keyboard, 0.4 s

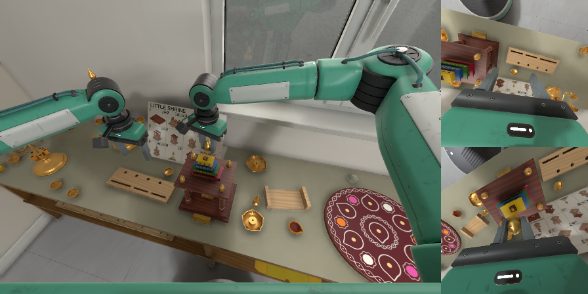R -41 451 417, -2 100 -1, -86 -1 50, 28. L -269 441 378, 1 100 0, -97 1 23, 70. Base. Head 0 47. Camera 774, 0 73 68, 100 0 0

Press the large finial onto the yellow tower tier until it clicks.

R> a5 f3 s11 l1 x28
